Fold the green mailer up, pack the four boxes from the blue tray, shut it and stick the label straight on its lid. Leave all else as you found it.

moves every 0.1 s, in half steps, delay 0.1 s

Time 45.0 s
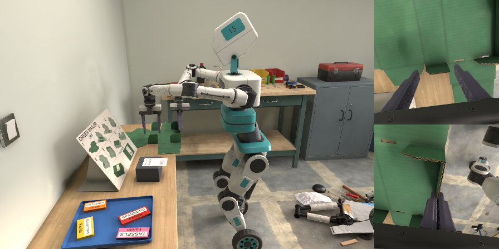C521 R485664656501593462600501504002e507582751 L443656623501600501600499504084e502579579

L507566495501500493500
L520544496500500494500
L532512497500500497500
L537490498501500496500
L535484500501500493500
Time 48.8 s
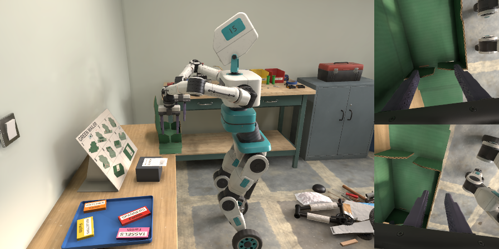C521 R485652668499595469599506515036e513575758 L471657625499600500600501504077e509570563

R495496568505466518500
R494496570504468517495
R494498570504468517500
R491502567504468520496e555516547
R490508561500470521500e563522549
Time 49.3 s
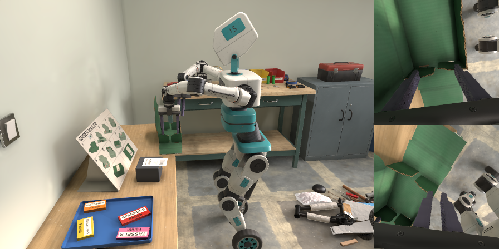C521 R484650687491595471586522545017e526579772 L471657625499600500600501504077e509570563

R489514557496474523497e571532550
R489522554491478525500e579538547
R487526550489478528500
R487526550487478529500
R487528550487478529497
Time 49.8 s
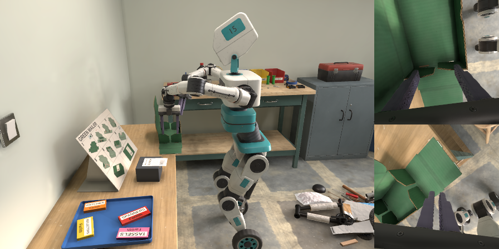C521 R482654703477589462565544562010e547588785 L471657625499600500600501504077e509570563

R488528549487478526500
R488528549487478526495
R488530546489478528500
R488534543489478528500
R488548532494482522500
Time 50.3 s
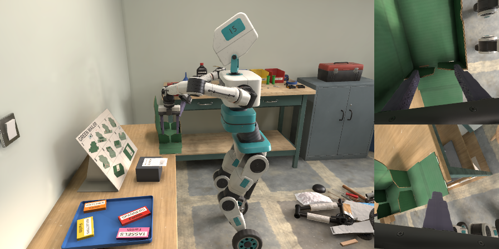C521 R479661717464576445537565566000e567596790 L471657625499600500600501504077e509570563

R487562518498488514500
R489572501502492510500
R492570488505494507500
R495546466505492507500
R499512453505492507500
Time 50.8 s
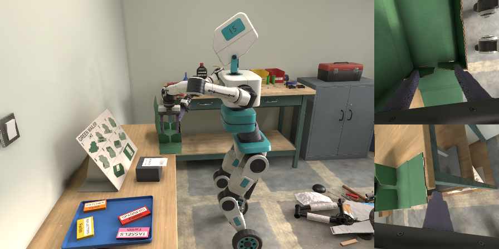C521 R477677720461569439520571568000e563597789 L471657625499600500600501504077e509570563

R499474462505492507500
R496446478505492507510
R493434478505490507508
R490434475506490508532
R487434470505490510500
